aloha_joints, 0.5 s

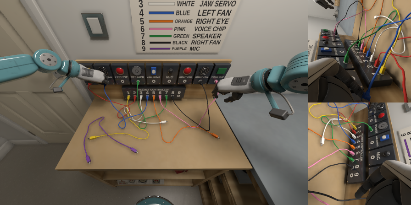R joints 99 75 -78 129 73 -60 -4, 491 -272 196, 34 -24 -91, 57 82 0, 11, tips 16 28 124, 15 66 125, 6 43 74. L joints 113 57 -109 89 122 -35 -85, 632 257 166, 61 2 -80, -2 100 0, 0, tips 15 -39 123, 15 -60 127, 5 -36 72. Torso joints 239. Base. Head 0 46. Camera 177 0 494, 70 0 -72, 0 -100 0
[1.971, 0.986, -1.897, 1.559, 2.129, -0.619, -1.484, 0.00, 0.015, -0.039, 0.123, 0.015, -0.060, 0.127, 0.005, -0.036, 0.072, 1.721, 1.311, -1.365, 2.255, 1.278, -1.050, -0.078, 0.11, 0.016, 0.028, 0.124, 0.015, 0.066, 0.125, 0.006, 0.043, 0.074, 0.239, 0.000, 0.000, 0.000, 0.000, 0.801]

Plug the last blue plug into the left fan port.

[1.960, 0.975, -1.885, 1.533, 2.139, -0.627, -1.499, 0.00, 0.019, -0.062, 0.112, 0.019, -0.038, 0.119, 0.005, -0.035, 0.072, 1.720, 1.310, -1.366, 2.253, 1.278, -1.049, -0.078, 0.11, 0.016, 0.028, 0.124, 0.015, 0.065, 0.125, 0.006, 0.044, 0.074, 0.239, 0.000, 0.000, 0.000, 0.002, 0.801]
